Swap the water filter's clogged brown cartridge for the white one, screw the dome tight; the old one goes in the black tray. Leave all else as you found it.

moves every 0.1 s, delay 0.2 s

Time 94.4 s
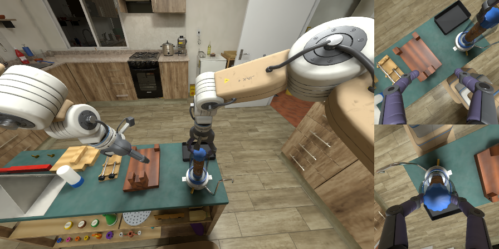C540 R513608332500600500403500525045t500470645i500531646e554513300 L454593318520592534587500451073t500546646i500455647e399499273

R501499498500442500500e499503501
R501499498500443500500e499503501
R501499498500442500500e497501500
R501499498500442500500e498502501
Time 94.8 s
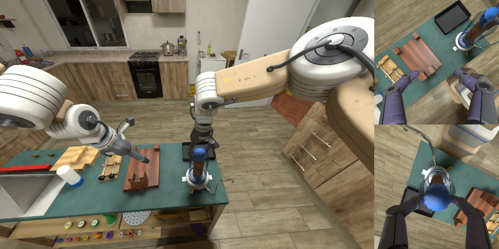C540 R513608332500600500415500447045t500470645i500531646e554513300 L454593318520592534587500451073t500546646i500455647e399499273

R502499498500442500500e498503501
R502499498500442500500e498503501
R502499498500443500500
R502499498500442500500e498502501
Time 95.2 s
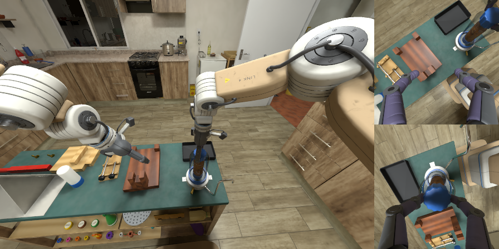C540 R513608332500600500481500402044t500470645i500531646e554513300 L454593318520592534587500451073t500546646i500455647e399499273

R502499498500443500500e499505502
R503499498500443500500
R503499498500443500500e497500499
R503499499500443500500e498502501
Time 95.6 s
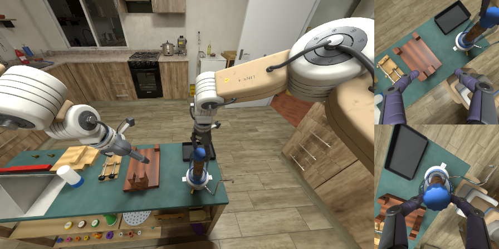C540 R513608332500600500559500419044t500470645i500531646e554513300 L454593318520592534587500451073t500546646i500455647e399499273

R503499499500442500500e498503501
R503499499500442500500e498501500
R503499499500443500500e498502500
R503499499500442500500e499503501
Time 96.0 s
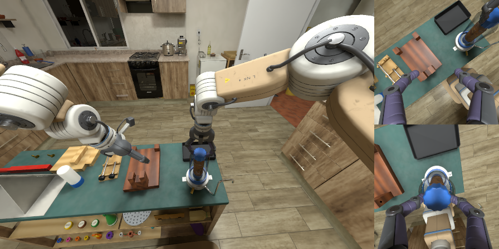C540 R513608332500600500599500488044t500470645i500531646e554512300 L454593318520592534587500451073t500546646i500455647e399499273

R503499499501442500500e499502501
R502499500501449500500e498502501
R502499500500460500500
R502499500500475500500
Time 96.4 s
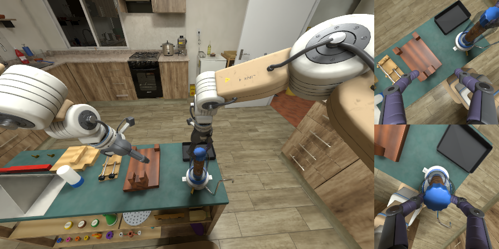C540 R513608332500600500578500563044t500470645i500531646e554512300 L454593318520592534587500451073t500546646i500455647e399499273

hold
hold
Rt500535485i500451475
Rt500515496i500477494
